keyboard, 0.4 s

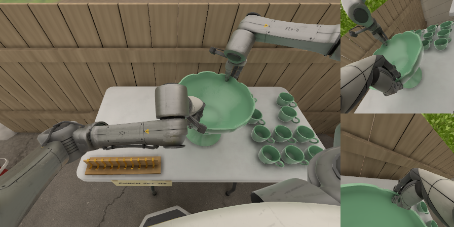R 272 473 581, 0 100 1, 58 0 81, 0, tips 17 40 134, 25 56 135, 6 56 135, -12 53 132. L 80 473 320, 0 100 0, -59 0 -81, 1, tips 17 -41 134, 26 -58 135, 6 -59 136, -11 -61 131. Base. Head -15 52. Camera 726, 0 79 61, 100 0 0

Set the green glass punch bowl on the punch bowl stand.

R> f5 thumb -1 0 -1 L> f5 s1 j1 x1
